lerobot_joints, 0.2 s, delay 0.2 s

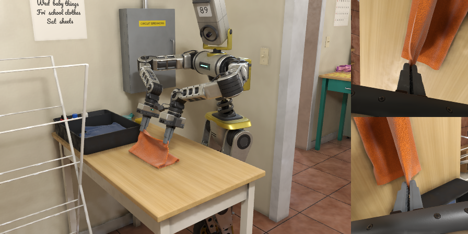R joints 89 15 -107 100 63 -68 -10, 456 12 111, 37 8 -93, 90 24 38, 4. L joints 88 55 -109 126 54 -75 4, 410 219 112, 36 10 -93, -90 -24 -38, 3. Torso joints 469. Base. Camera 901 1529 631, -36 -89 -28, -92 38 -1
{"right_j1.pos": 88.9, "right_j2.pos": 14.6, "right_j3.pos": -107.3, "right_j4.pos": 100.3, "right_j5.pos": 62.6, "right_j6.pos": -68.0, "right_j7.pos": -10.3, "right_grip.pos": 4, "left_j1.pos": 88.2, "left_j2.pos": 54.9, "left_j3.pos": -109.5, "left_j4.pos": 125.8, "left_j5.pos": 53.6, "left_j6.pos": -74.7, "left_j7.pos": 4.4, "left_grip.pos": 2, "t1.pos": 468.7, "forward.pos": 0.0, "left.pos": 0.0, "turn_left.pos": 0.0}

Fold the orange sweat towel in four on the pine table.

{"right_j1.pos": 86.2, "right_j2.pos": 15.9, "right_j3.pos": -112.3, "right_j4.pos": 107.8, "right_j5.pos": 48.7, "right_j6.pos": -67.4, "right_j7.pos": 1.0, "right_grip.pos": 0, "left_j1.pos": 82.3, "left_j2.pos": 53.9, "left_j3.pos": -113.2, "left_j4.pos": 130.8, "left_j5.pos": 38.0, "left_j6.pos": -76.9, "left_j7.pos": 14.3, "left_grip.pos": 0, "t1.pos": 469.2, "forward.pos": 0.0, "left.pos": 0.0, "turn_left.pos": 0.0}
